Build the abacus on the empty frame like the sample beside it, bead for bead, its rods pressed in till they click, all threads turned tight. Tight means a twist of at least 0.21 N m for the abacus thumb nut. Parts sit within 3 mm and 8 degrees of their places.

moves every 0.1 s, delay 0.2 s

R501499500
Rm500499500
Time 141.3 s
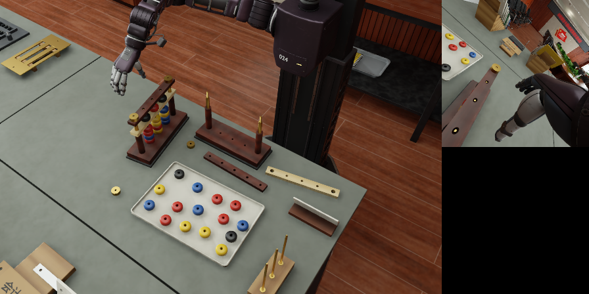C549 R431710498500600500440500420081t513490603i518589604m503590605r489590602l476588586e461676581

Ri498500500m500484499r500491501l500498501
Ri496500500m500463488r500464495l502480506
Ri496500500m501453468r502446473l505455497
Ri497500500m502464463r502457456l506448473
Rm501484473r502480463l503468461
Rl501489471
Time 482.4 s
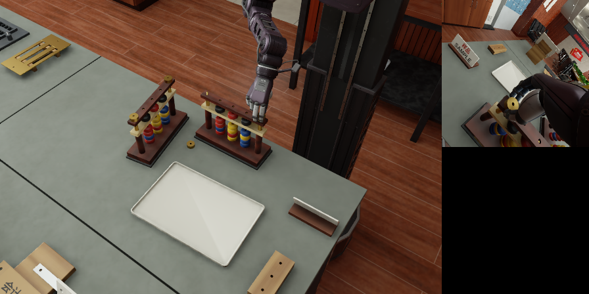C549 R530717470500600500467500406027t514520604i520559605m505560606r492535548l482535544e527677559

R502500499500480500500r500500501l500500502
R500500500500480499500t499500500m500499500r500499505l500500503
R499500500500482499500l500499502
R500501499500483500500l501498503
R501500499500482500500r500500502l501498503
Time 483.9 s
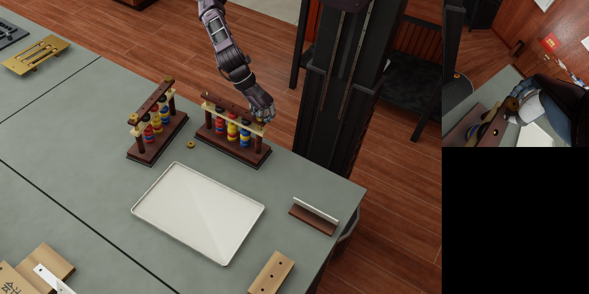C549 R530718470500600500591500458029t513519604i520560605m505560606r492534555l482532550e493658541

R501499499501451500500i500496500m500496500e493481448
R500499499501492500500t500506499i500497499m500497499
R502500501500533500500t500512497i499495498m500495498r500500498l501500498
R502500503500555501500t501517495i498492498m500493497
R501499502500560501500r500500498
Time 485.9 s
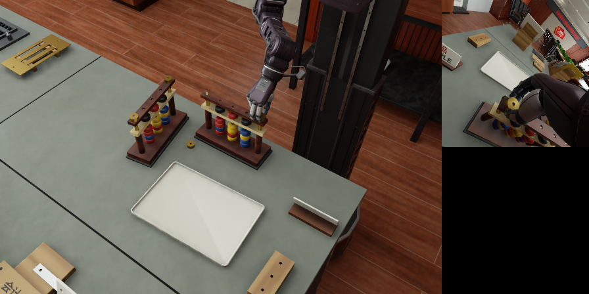C549 R531717470500600500447500415021t514523604i520556605m505558606r492535548l482534543e536681557

R500500500501478500500
R501500499501480500500
R502500499500481500500
R501500499500479500500
R500500499500468500500
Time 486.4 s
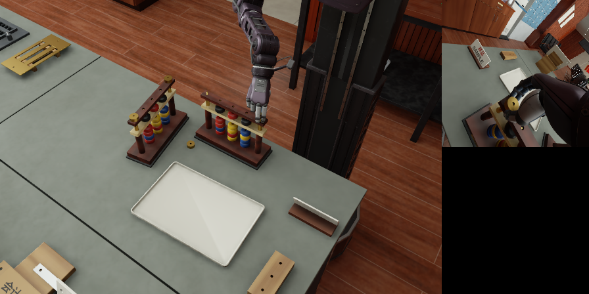C549 R530717470499600500483500401027t514520604i520559605m505560606r492534549l482533543e523675559

R500500499500456499500r500500502l500500501
R499500499501451499500t499499500i500501500r500500503l500501503
R499500499501450500500r500499503l500500503
R499500499500449500500t499499500r500500502e473481467
R500499499500447499500r500500502l500500501
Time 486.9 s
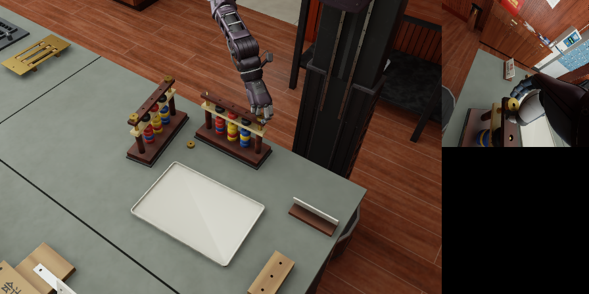C549 R530718470499600501558501419028t513520604i520560605m505560606r492534551l482533546e497660549

R502499499501443499500l500500501
R502499498501440499500t500503500i500497500m500496499r499500503l501500503e494495449
R503499498501440499500i500496500e492486442
R502499498500443499500e491475438
R501499499501462500500i500501500l500500501e494478457
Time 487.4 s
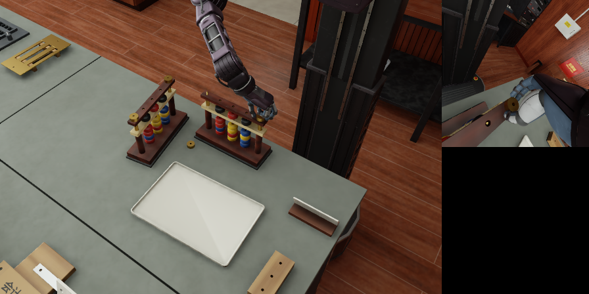C549 R530718470500600500600500496025t513520604i520559605m505558605r492533554l482533548e492657532

Rt500509498i500498499m500497499r500501498l500500499
Rt501514497i499494499m500494498r500500497l500500498
R501500502500499500500t500508498i500497499m500497499
Rt501509498m500497499r500500498l501500498
Rt502510497i500497499m499496498r500500498l501500498
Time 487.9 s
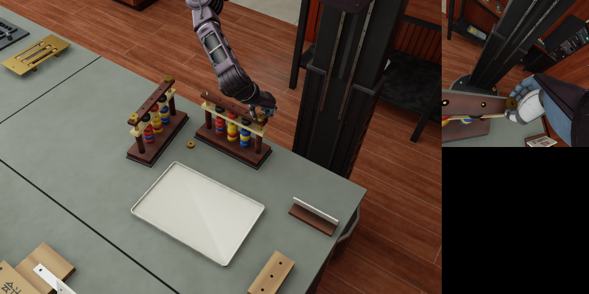C549 R530718469500600500592500539021t513523604i520557605m506555605r491534553l482533548e489650515

R502500501500503501500t502513496i499495499m499495498r500500498
R502500502500521501500t502515496i499494499m500494498r500500498l500500498e494496516
R502500502500543501500r500500498
R502500503500556500500t502516496i499493499m500493498r500500498l500500498
R502500503500560500500r500501498l500501498
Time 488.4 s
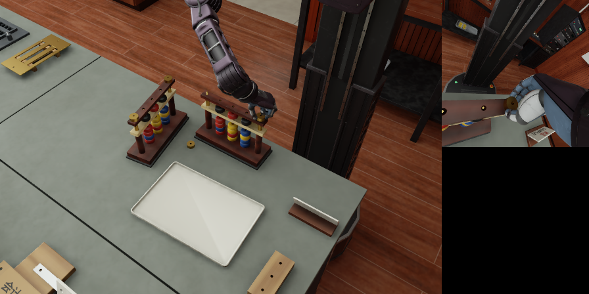C549 R530718469499600500598501520020t512523604i520556605m505555604r492534550l482533545e489649517

R502501502500558500500t504516495
R503500502499554500500t505513496i499494498m500493498r500501499
R503500502499551500500t505511497i500495498m500494498r500501499l500501499
R504500501499551499500t505509498i500496499m500495499
R504500501499551500500t505510498m500494498r500501499e532533535
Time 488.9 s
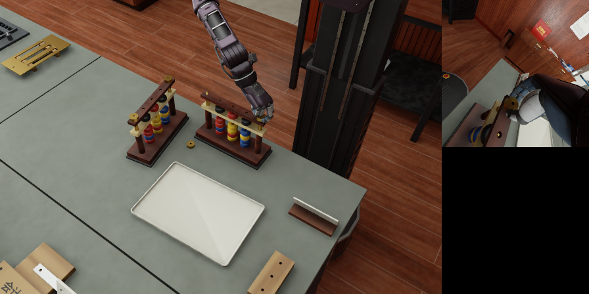C549 R530718470499600501569501428020t511523604i519556605m505556605r492534548l482534543e487649539

R504500501499553500500t505511497i499495499r500501499
R504500500500556500500
R503500500500557501500t505510497
R503500500499549501500
R503500500499537501500t504511497
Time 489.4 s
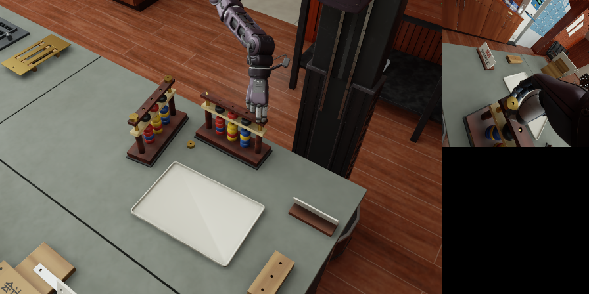C549 R530718470500600501472501404020t512523604i520557605m505556605r492536547l482535542e510670554

R504499498499528500500t503513496i499493498m500493497e541522495
R504499497499525500500e573527499
R503500499500515500500t502506499i500497499m500496499e574521503
R503500501501499501500t501501500i500501500m500501500e541507506
R502500500501487501500t501497500i500503500m500502500e504498508
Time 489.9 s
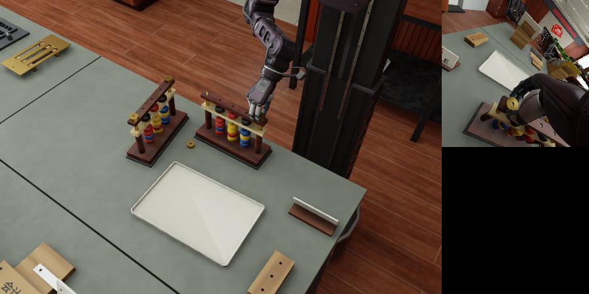C549 R530718470501600499430500428020t511523604i519556605m505555605r492536547l482535542e532681554

R501500500500483500500m500502500
R501500500500483500500
R501500499500483500500
R501500499500482500500
R501500499500481500500
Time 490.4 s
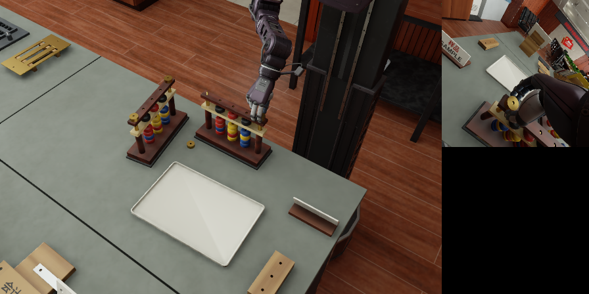C549 R530718470500600500449500414027t513521604i520560605m505559605r492536547l482535542e537681557

R501500499500481500500m500499499
R500500500500480500500i500499500
R500500500500480500500m501498499
R500500499500481499500
R501500499501472499500
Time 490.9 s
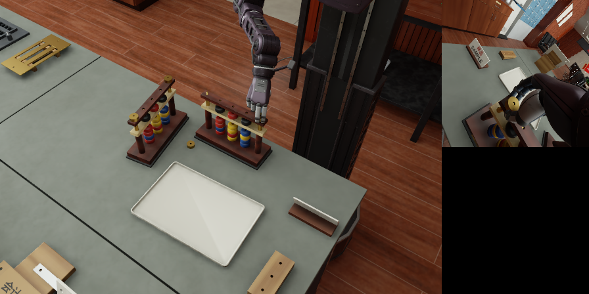C549 R530718470499600500482500402026t513521604i520560605m505559605r492536547l482535542e523675559

R501500499501459500500m500499500
R500500499500451500500
R499500500500450499500
R499499500501450499500
R500499499501447500500e480486463
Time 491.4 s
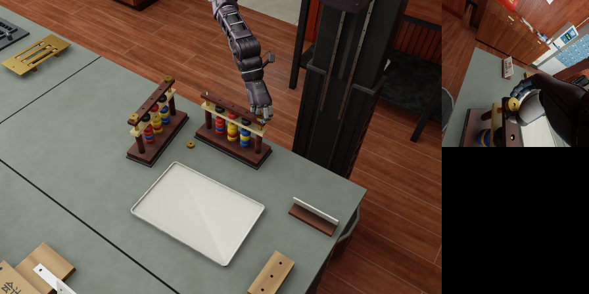C549 R530718470499600500546501411026t513520604i520559605m505559605r492536547l482535542e502664553

R502499499500444499500
R503499499500441499500t500499501m500500501r500499502l500499502
R502499499500440499500t500503501i500497501m500501501r500498509l501498508e493489445
R502499499501441499500e492480439
R500499499501471500500t500502500i500501500m500499500
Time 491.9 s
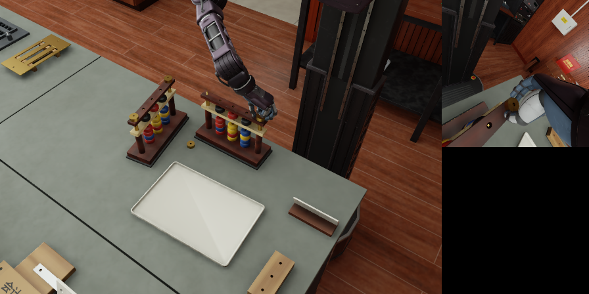C549 R530718470499600500599500490027t513520604i520559605m505559605r492535548l482534544e492657534

R501500499500516501500t500506498i500500499m500496499r500500501l500500501
R502500502500548501500t500511497i500497499m500493498r500500497l500500498e493497539
R502500503500559500500t501515495i499493498m500492497
R502500502500559500500t503515495l501500498
R503499501499557500500t505516495i499492498m500491497r500500498l501500498
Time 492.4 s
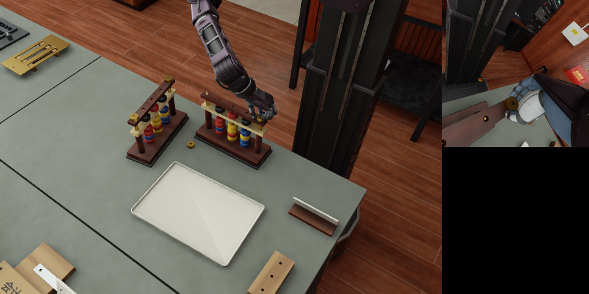C549 R530718469499600501599501485021t511523604i520557605m505556605r492534554l482533549e489651527

R504499501499554500500t505515496r500500498
R504499501499552500500r500500498l500500498
R504499501499551500500r500500498l500500498
R504499501499552500500
R504499500499555500500t505513497i499494499m499493498r500500498l500500498
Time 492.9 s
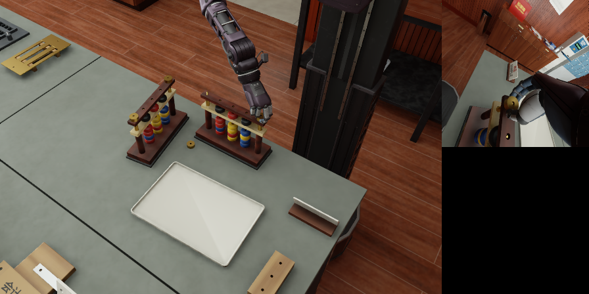C549 R530718470500600501534501406020t511524604i520556605m506556605r492534550l483533546e495658550

R504499500499559501500t505512497i499495499m499494498r500501498l500501498
R504498500499554501500t505511497
R503498499499544501500t505509498i499495499m500495499
R503498497499537501500t504508498m500495498r499501499l500501499e568530496
R503499499499518500500t502504499i500497499m500497499r500501500e575523503
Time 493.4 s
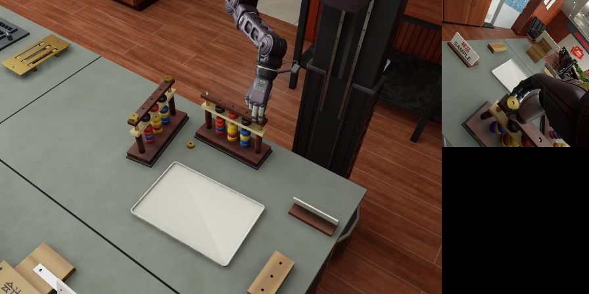C549 R530718470500600501452501413020t512524604i520557605m505556605r492534548l482534543e517674555

R503499500500486500500t500502500i500501500m500501500r500500501l500499500e528504513
R502499500500466501500t500499500i500502500m500502500r500499501l500499501
R500499500499468500500t500497500i500503500m500502500r500499500
R500499500500476500500
R501499499500480500500
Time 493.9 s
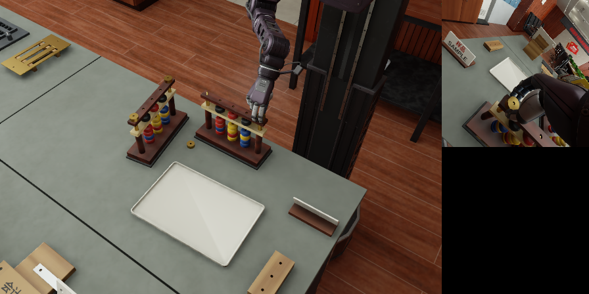C549 R530718470499600500458500409024t511523604i519559605m504559606r492534548l482534543e533680557

R502500499500480500500i500499500
R501500499500481500500m500500499
R500500499500474500500
R500500499500461499500
R499500499500453499500t500499500r500500501l501500501
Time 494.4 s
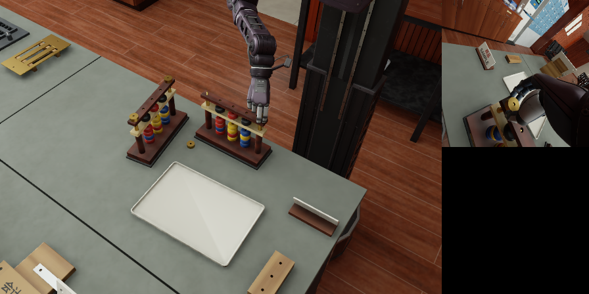C549 R531718470499600500495500400027t511521604i519560605m504560605r492534548l482534544e518673559

R498500499500451499500t501498500m501500500r500500503l501499502
R499500499501450500500e468477469
R500499499501448500500r500500503
R502499499500445499500r500500503l500500501
R502499498500441499500l500500501
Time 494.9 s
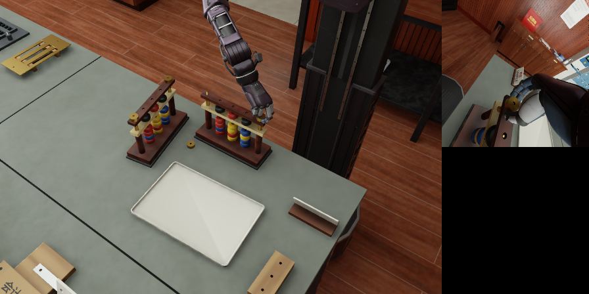C549 R530718470499600501578501437028t512519604i519560605m505560605r492534551l483533546e494658544

R502499498500439499500t500504500i500496500m500496500r499500504l500500504e493492445
R503499498501440499500e491480438
R501499499501452500500t500501500i500499500m500500501r500500502e493476445
R501499499501473500500t500506499i500499500m500500499r500500499
Rt500513497i500496499m500497499r500500497l500500498
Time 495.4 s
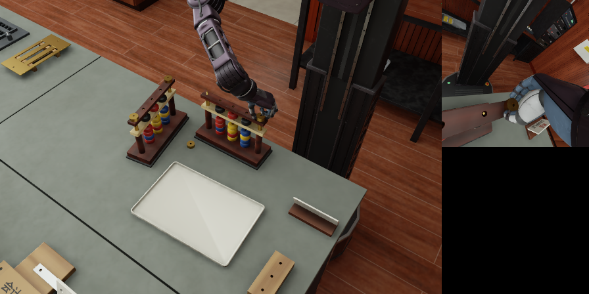C549 R530718470500600500595500532024t513520604i520557605m505557605r491534556l482533550e489651517

Rt501518495i499491498m500492497
R501499501500500501500t501515496i499493498m500494499r500500497l501500498
Rt502517495i499492498m500495498l501501498
Rr500500498
R502500501500511500500i499491498m500493498r500500498l500500498e495496507
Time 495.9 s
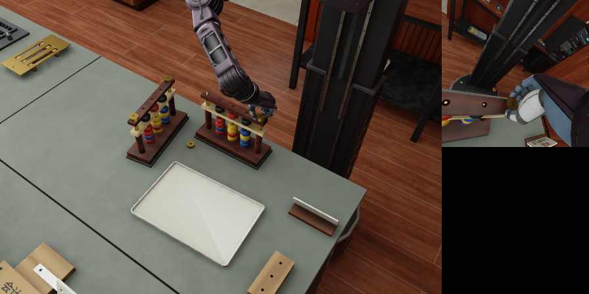C549 R530718469500600500592500539020t512523604i519556605m505556604r492534552l482533547e490650515

R502500502500533500500t502516496i499492498m500494499r500500498l500500498
R501500502500550501500t502515496i499493498m500495499r500500498
R501500502500558501500t503513497i499494499m500496499r500501498l500501498e492496547
R501500502499560500500t504510498i500496499m500497499r500501498
R502500502499557500500t504507498i500496499m500497499
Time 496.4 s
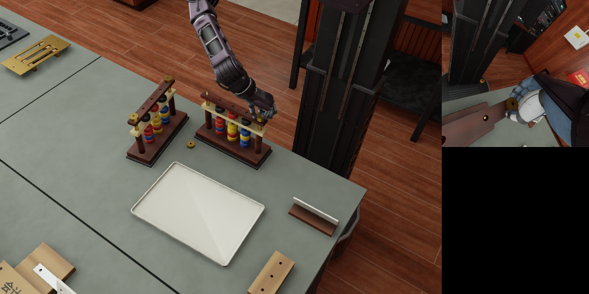C549 R530718470499600501599501489020t511523604i520556605m505556605r492534550l482533545e487649524

R503500501499554500500t504505499i500497499m500498499r500501499l500501500e515517545
R503500501500552500500t504504499r500501500
R503500502500551500500t504506499r500501501l500500501
R503500501499552500500t505508498i499496499m500496499
R503500500499554501500t505511497i499494498m499494498
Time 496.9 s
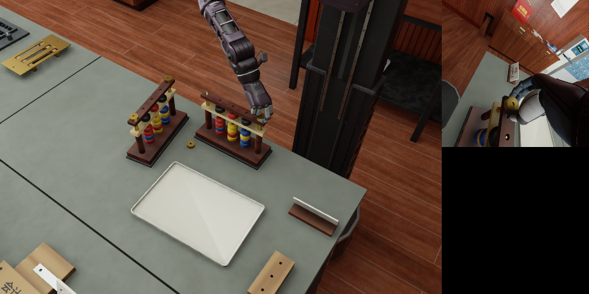C549 R530718470500600501546501411022t511522604i520556605m505557605r492535548l482535544e491653546

R501500500499558501500t502512497m499492498r500500499l500500499
R500500500500555501500i499494499m499491497l500501499
R499499500500546501500t501513496i499493498m500490496
R500499499500538501500t500511496r499501499e564531496
R500499500500524501500t500507498i499496499m500495498r500500499e582528501
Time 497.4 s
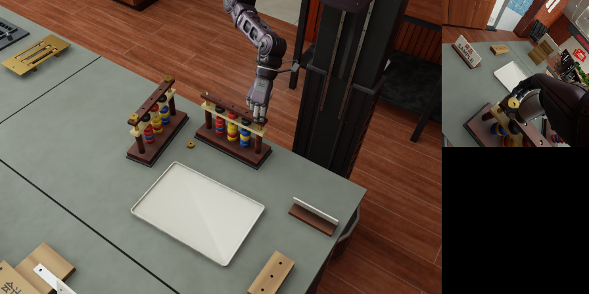C549 R531718470501600500454500411019t515525604i520555605m505558605r492536548l482535543e515673555

R500500502501493501500t500502499i500500501m500499500r500499500e542509511
R500500503501468502500t500499500i500503500m500503500r500500501
R499500502500465501500t500497500i500503500m500503500
R499500501500473500500
R500500500500479500500
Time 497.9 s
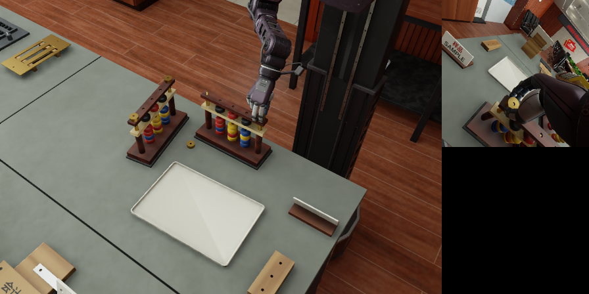C549 R531718470499600500455500410022t515524604i520558606m505560605r492535548l482535543e534680557

R501500499500480500500m500499500
R501500499500480500500
R501500499500481500500
R500500500501482500500
R500500500501482500500
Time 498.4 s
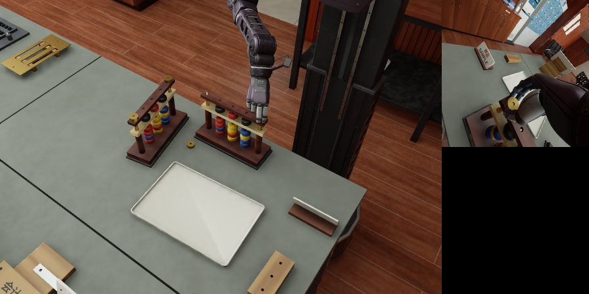C549 R530718470499600500493500400025t515522604i520559606m505560605r492536548l482535543e518673559

R500500499500482499500
R501500499500482499500
R500500499500483500500t499499500r500499500l500499501
R501500499500479500500t499498500i500501499r500500502
R501500499500467500500t498497501i500501500r500498505l501498503
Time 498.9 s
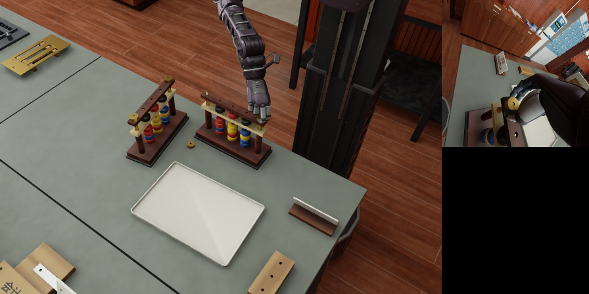C549 R530718470500600500525500403025t515522604i520559606m505560605r492536548l482535543e506666556

R500500500501456500500l500499502e471480472
R499500499501450500500r500500503l501498503
R500499499501446499500r500500502
R502499499501443499500l501499502
R503499499500440499500t499502500i500499500r500499502l500501503e495494448
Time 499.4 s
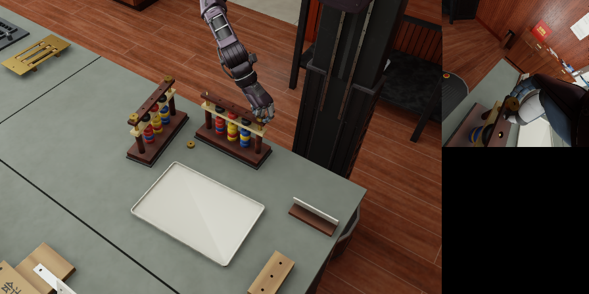C549 R530718470499600500582501443029t513519605i520560606m505560605r492534553l482533547e494658545

R503499498500440499500t500507498i500496499m500498499r500500501l500501502e493483441
R501499499501454500500t500502500i500498500m500498500r500500501e494482451
R500499499501497500500t500507498i500496499m500497499r500500499
R502500501501537500500t500513497i499495499m500495499r500500498l500500498
R502500503500557501500t500514496i499494498
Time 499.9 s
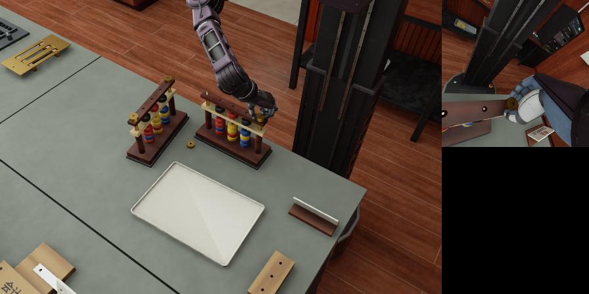C549 R530718469500600500596500528024t514521604i520558605m505558605r492534555l482533550e490652519

R502499502500559501500t501508498i499496499m500498499r500500497l501500498
R503499501500557500500t503509498m500496499l501501498
R503500500499555500500t504510498i499495499m500494498r500500498
R503500500499552500500t504512497i499493499m500493498r500500498l500500498
R503499500499550500500t504514496i499493498m500493498r500500498l500500498
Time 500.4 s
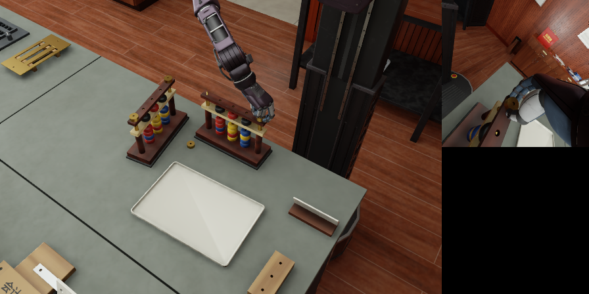C549 R530718470499600501577501436021t511524604i520557605m505558605r492534552l483534547e488652539

R503499500499551500500r500500498
R503500500499554501500t504516495i499491497m500491497r500500498l500500498
R503499499500558501500i499491498r500501498l500501498
R502499499500557501500
R502499500500548501500
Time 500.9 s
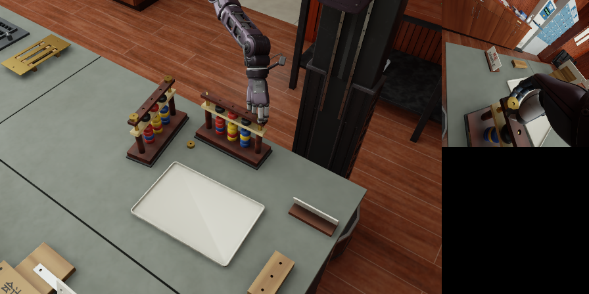C549 R530718470500600500495500400020t512524604i520556605m505557605r492534549l482534544e503664554

R502499499499538501500e555526496
R502499498499530501500t503511497i499493498m500493498r500501499e576526497
R502499500500503501500t501505499i500498499m500498499r500501500e555514507
R502500501501472501500t500500499i500502500m500502500r500499500e496494514
R501500500501464501500t500497500i500503500m500503500r500499500
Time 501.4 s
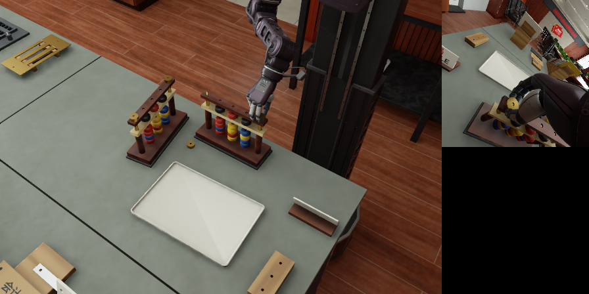C549 R530718470500600500435500424021t513524604i520557605m505558605r492535547l482535543e539682555

R499500501501472500500
R499500500500479500500
R501500499500480500500m500499500
R501500499500481500500
R501500499500481499500
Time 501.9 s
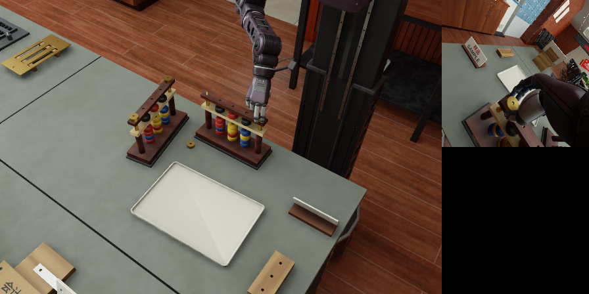C549 R530718470499600500476500403026t513521604i520560605m505560605r492534548l482535543e525676559

R500500500500481499500
R500500500500482500500
R500499499500482500500
R501499499500483500500m500499499
R501500499500483500500
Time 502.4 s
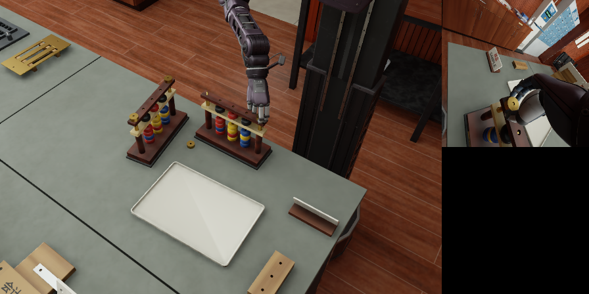C549 R530718470500600500511500401026t513521604i520560605m505560605r492534548l482535543e511669558

R501500499500481500500t500499500m501500500r500500503l500499501
R500500499501471500500m500501500
R500500500501459500500r500500502
R500500499501451500500t500499500l500500501e475483468
R500500499501448499500
